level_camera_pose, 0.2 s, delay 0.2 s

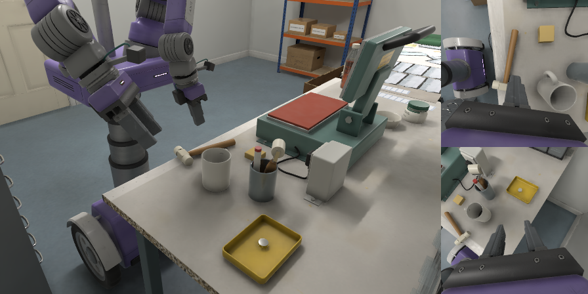R -132 287 534, 57 82 -2, -2 -1 -100, 42. L -58 400 841, 23 96 13, 55 -2 -83, 0. Camera 534, 1 50 86, 100 -1 0
R467572384557582498498499400042 L485600460523596513555498417000

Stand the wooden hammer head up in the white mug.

R467572383 L482608463537590522554499416040
